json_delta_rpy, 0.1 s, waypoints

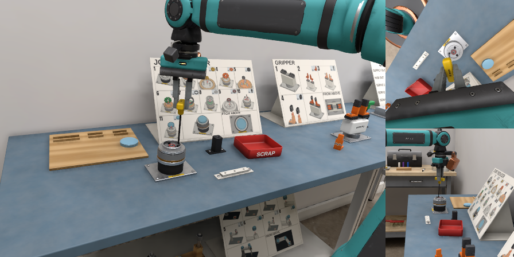R 482 130 1047, 0 0 -100, 63 78 0, 17. Camera -116 491 1258, 77 -52 -37, -53 -84 8

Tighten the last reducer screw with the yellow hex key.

{"arm": {"position": {"x": 0.3, "y": 1.1, "z": -0.1}, "rotation": {"roll": 0.0, "pitch": 0.1, "yaw": 14.5}, "grip": 0.07}}
